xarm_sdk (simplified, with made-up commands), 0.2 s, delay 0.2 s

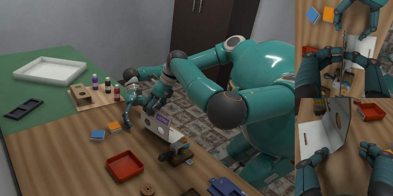R 556 53 23, -19 79 -59, 94 32 12, 79, tips 0 -49 146, 12 47 147, -12 47 147. L 516 99 111, 33 -2 -94, -72 -65 -23, 0, tips 0 4 129, 12 -10 129, -12 -11 129. Base. Camera 598 865 630, -7 -86 -51, -100 5 5
right.set_servo_cartesian([555.7, 52.6, 22.7, 168.4, -53.0, 117.9])
right.set_gripper_position(532)
right.move_thumb(0.0, -48.6, 145.6)
right.move_index(11.5, 47.4, 146.5)
right.move_middle(-11.5, 47.4, 146.5)
left.set_servo_cartesian([516.2, 99.4, 110.7, -166.2, -13.4, -51.0])
left.set_gripper_position(0)
left.move_thumb(0.0, 4.5, 128.6)
left.move_index(11.5, -10.5, 129.3)
left.move_middle(-11.5, -11.1, 129.3)
base.move(0.0, 0.0, 0.0)

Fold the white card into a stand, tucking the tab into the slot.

right.set_servo_cartesian([555.8, 51.1, 2.4, 165.2, -51.0, 120.4])
right.set_gripper_position(559)
right.move_thumb(0.0, -51.9, 145.5)
right.move_index(11.5, 48.0, 146.5)
right.move_middle(-11.5, 48.0, 146.5)
left.set_servo_cartesian([542.8, 122.9, 95.2, -166.8, -13.3, -50.8])
left.move_thumb(0.0, -5.3, 121.3)
left.move_index(11.5, -3.6, 124.5)
left.move_middle(-11.5, -2.6, 125.1)
base.move(0.0, -0.2, 0.0)
